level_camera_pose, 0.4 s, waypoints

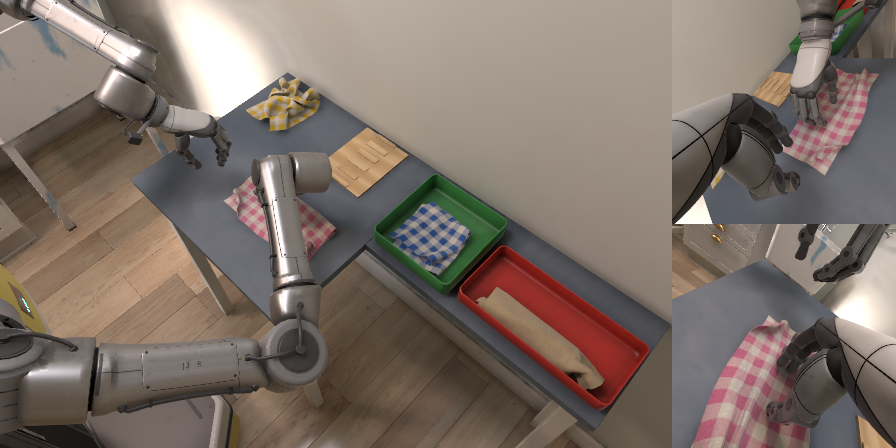R -202 947 691, -4 100 0, -71 -3 71, 47, tips 13 19 134, 25 82 135, 7 82 135, -11 83 131. L -341 846 754, 2 100 -7, -96 0 -27, 34, tips 14 -26 134, 25 -75 135, 7 -75 135, -11 -76 131. Base. Camera 968, -6 83 56, 100 7 0
R450737423496600500429497571047t500500500i500500500m500500500r500500500 L415711438502600493404500473034t500500500i500500500m500500500r500500500 B500500500

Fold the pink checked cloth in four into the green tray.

R450738423496600500429497571047i500499500
